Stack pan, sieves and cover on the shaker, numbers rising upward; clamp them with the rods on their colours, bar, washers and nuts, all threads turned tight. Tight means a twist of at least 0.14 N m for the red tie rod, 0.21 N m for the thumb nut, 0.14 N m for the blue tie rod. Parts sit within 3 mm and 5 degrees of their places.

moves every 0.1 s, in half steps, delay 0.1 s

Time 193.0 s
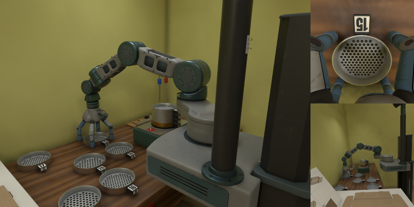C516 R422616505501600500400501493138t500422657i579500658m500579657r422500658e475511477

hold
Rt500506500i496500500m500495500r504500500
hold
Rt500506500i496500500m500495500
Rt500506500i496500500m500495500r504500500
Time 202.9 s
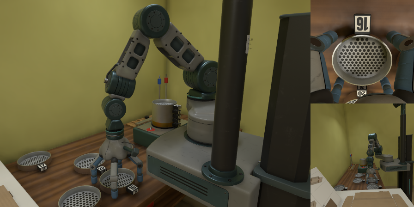C516 R464616418500600500400500494139t500421657i578500658m500578657r422500658e494486429

Rt500505500i496500500m500494500r504500500
Rt500505500i496500500m500494500r504500500
Rt500505500i496500500m500494500r504500500
Rt500505500i496500500m500494500r504500500
Rt500505500i496500500m500494500r504500500
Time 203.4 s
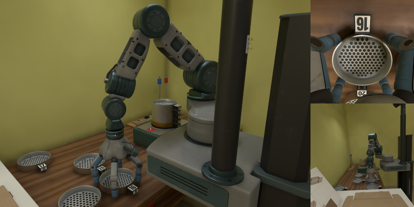C516 R464616418500600500400500494122t500429657i572500658m500570657r428500658e494486429

Rt500500501i496500500m500499500r505500500
Ri496500500
Rt500501500i499500500m500498501r501500500
Rt500509500i491500501m500488501r509500501
Rt500515500i481500500m500478500r519500500
R500496500t500519499i473500499m500471498r527500499
R500474500
R502446504
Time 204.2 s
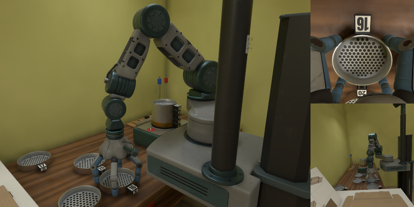C516 R464615418500600500400500494117t500432658i568500658m500568658r432500658e494486429

R510418521
R521402542
R529402562
R537410576
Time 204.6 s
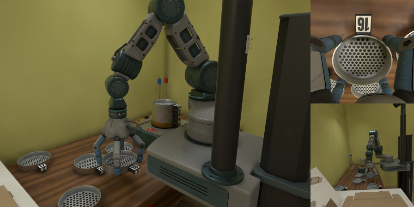C516 R467597424500600500400500494117t500432657i568500658m500568658r432500658e506475435

R542418584
R544424587
R546430591
R547434594
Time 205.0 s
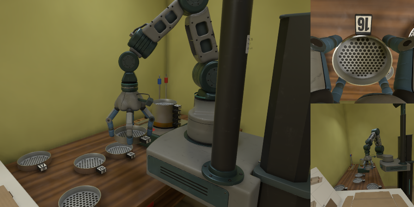C516 R476579442499600500400499494117t500432657i568500658m500568658r432500658e527466444

R549436598
R548440600
R550444601
R551448602
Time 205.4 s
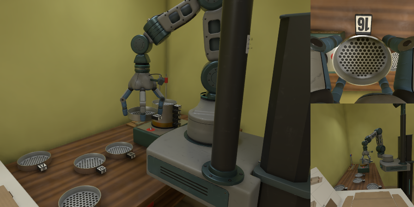C516 R486566463500600499400500494117t500432657i568500658m500568658r432500658e544463447

R552454604
R551458606501502498500
R551466609
R553474607
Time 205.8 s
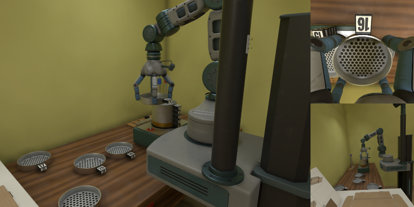C516 R497556485500600499400500495117t500432657i568500658m500568658r432500658e551463446

R552494604e496512533
R547512594e492516542
R532532565
R513540535
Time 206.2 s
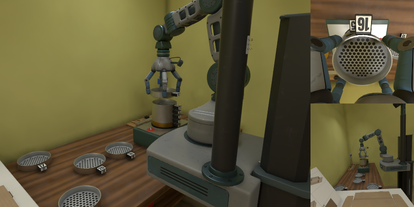C516 R508556506500600499400500495117t500432657i568500658m500568658r432500658e551465453

R504528512
R501510503
hold
hold
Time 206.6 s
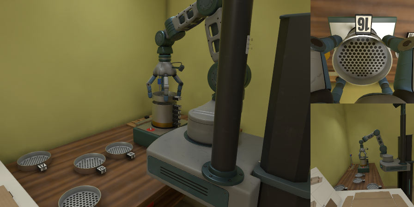C516 R509561508500600500400500495117t500432657i568500658m500568658r432500658e549466457

hold
R501502498500498500500
R501506498500496500500
R501514498i476501498r525501498
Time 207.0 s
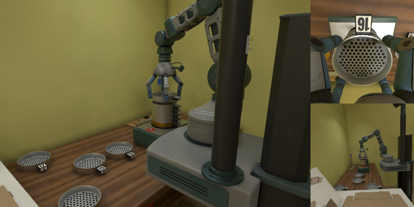C516 R509561508500600500400500494117t500432657i568500658m500568658r432500658e549466456

R500520500i476501498r525501498
R500518500i476501498r525501498
R500514500i476501498r525501498
Ri476501498r525501498
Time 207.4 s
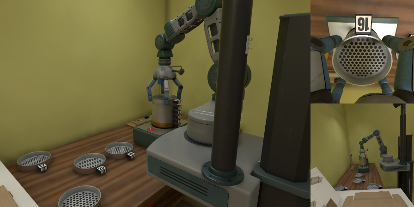C516 R509565508500600500400500493117t500432657i567500658m500568658r432500658e548467458

Ri476501499r525501499
Ri476501499r525501499
Ri476502499r525502499
Rt500513500i482501500m500479499r519501500
Rt500504500i494500500m500493500r506500500
Rt500499500i501500500m500501500r499500500
Rt500497500i503500500m500503500r497500500
R500500500t500495500i504500500m500505500r495500500
Rt500490500i510500500m500510500r490500500
